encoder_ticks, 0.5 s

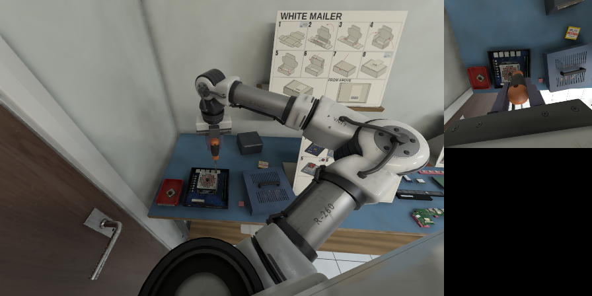R joints 78 110 -77 117 -67 92 52, 631 -108 239, 0 -1 -100, -17 -99 1, 31. Torso joints 676. Base. Head -16 45. Camera 248 -23 620, 68 -20 -71, -28 -96 0
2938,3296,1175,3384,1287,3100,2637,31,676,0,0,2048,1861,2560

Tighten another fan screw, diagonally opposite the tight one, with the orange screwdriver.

2942,3299,1169,3385,1292,3094,3400,21,676,0,0,2048,1862,2560
